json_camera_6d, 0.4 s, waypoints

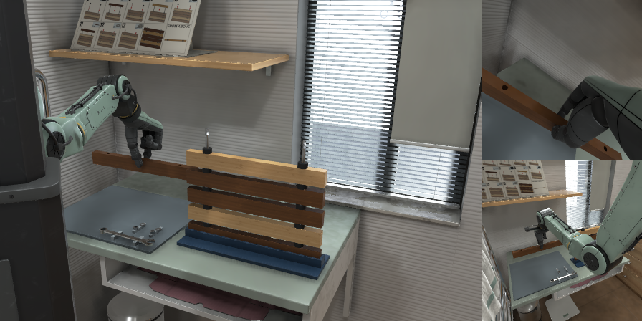R -286 -3 1384, -1 95 33, 45 -29 84, 5, tips 19 37 149, 22 71 150, 9 52 77, -13 50 69. Base. Camera 1342, 1 -95 -31
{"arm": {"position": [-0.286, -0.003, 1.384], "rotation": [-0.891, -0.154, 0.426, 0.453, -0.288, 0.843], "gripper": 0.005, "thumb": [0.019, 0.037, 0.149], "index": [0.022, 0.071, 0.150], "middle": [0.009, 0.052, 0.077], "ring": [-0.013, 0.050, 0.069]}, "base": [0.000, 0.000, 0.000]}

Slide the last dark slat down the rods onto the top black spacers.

{"arm": {"position": [-0.234, -0.048, 1.311], "rotation": [-0.895, -0.146, 0.421, 0.446, -0.279, 0.851], "gripper": 0.000, "thumb": [0.021, 0.054, 0.144], "index": [0.024, 0.055, 0.144], "middle": [0.009, 0.054, 0.076], "ring": [-0.013, 0.052, 0.068]}, "base": [0.000, 0.000, -0.001]}
